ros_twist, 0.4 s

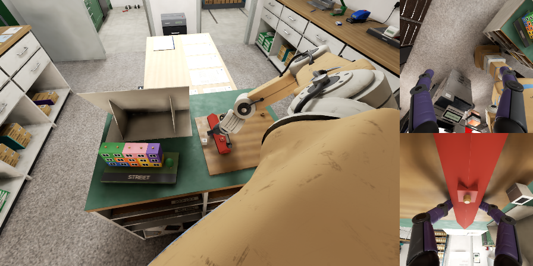R 328 -513 24, 40 -30 -87, 60 80 0, 48, tips 0 -33 146, 0 31 146. L 382 425 629, 0 0 -100, 0 -100 0, 126, tips 0 75 146, 0 -74 147. Base. Head -50 51. Camera 64 -60 661, 40 -48 -78, -76 -65 0

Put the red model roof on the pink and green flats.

right_twist: {linear: {x: -0.040, y: 0.060, z: 0.140}, angular: {x: 0.01, y: 0.00, z: 0.28}}
right_gripper: {position: 0.033}
right_thumb: {thumb_x: 0.000, thumb_y: 0.005, thumb_z: 0.000}
right_index: {index_x: 0.000, index_y: -0.004, index_z: 0.001}
left_twist: {linear: {x: 0.000, y: -0.001, z: 0.000}, angular: {x: 0.00, y: 0.00, z: 0.00}}
left_gripper: {position: 0.126}
left_thumb: {thumb_x: 0.000, thumb_y: 0.000, thumb_z: 0.000}
left_index: {index_x: 0.000, index_y: 0.000, index_z: 0.000}
cmd_vel: {linear: {x: 0.000, y: 0.000}, angular: {z: 0.000}}
head: {pan: 0.00, tilt: 0.00}
